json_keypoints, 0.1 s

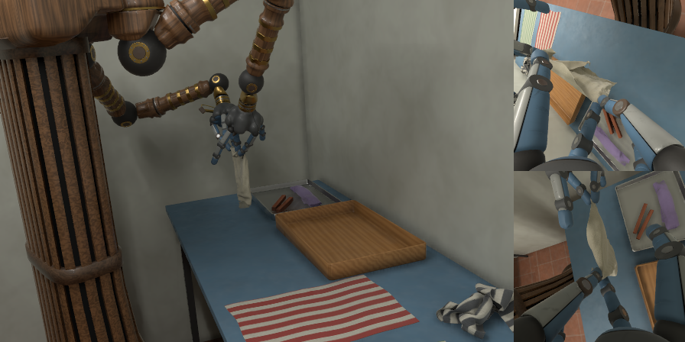R 497 -76 319, 11 49 -86, 13 -87 -48, 0, tips 0 -5 182, 116 0 177, -3 12 184, -116 0 177. L 589 99 290, -25 -52 -82, -76 63 -17, 0, tips 0 10 182, 123 0 175, 0 -7 182, -116 0 177. Base. Camera -580 -1548 725, 59 76 -26, 77 -63 -8
{"right": {"points": [483.6, -135.0, 423.1, 495.2, -67.3, 324.2, 497.8, -84.7, 314.6], "thumb": [0.0, -5.2, 181.6], "index": [116.0, 0.0, 176.5], "middle": [-2.9, 11.6, 184.0], "ring": [-116.0, 0.0, 176.5]}, "left": {"points": [618.6, 161.6, 388.6, 581.2, 105.6, 288.8, 596.3, 93.0, 292.2], "thumb": [0.0, 9.6, 182.1], "index": [122.6, 0.1, 174.9], "middle": [-0.4, -6.7, 182.4], "ring": [-115.8, 0.2, 176.6]}, "base": [0.0, 0.0, 0.000]}

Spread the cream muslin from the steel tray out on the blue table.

{"right": {"points": [481.1, -132.7, 422.5, 492.7, -69.0, 321.0, 498.0, -86.4, 312.6], "thumb": [0.0, 16.8, 169.0], "index": [116.0, 0.0, 176.4], "middle": [0.2, -22.3, 163.0], "ring": [-115.7, 0.0, 176.7]}, "left": {"points": [616.1, 158.9, 393.6, 579.7, 105.2, 292.1, 595.0, 92.0, 295.6], "thumb": [0.0, -14.6, 167.4], "index": [129.6, 0.1, 170.4], "middle": [0.0, 24.4, 163.3], "ring": [-116.2, 0.2, 176.3]}, "base": [0.0, 0.2, 0.000]}
